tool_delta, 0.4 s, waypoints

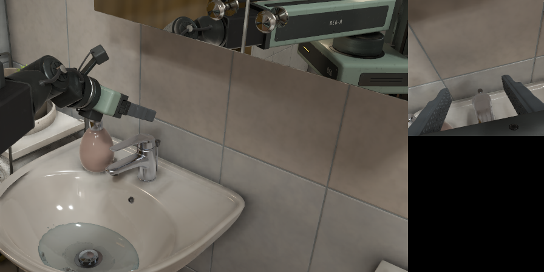R -116 475 994, 52 50 69, 80 0 -60, 80. Camera 1513, 3 47 88, 100 -7 0

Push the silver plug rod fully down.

R492501428500514500530
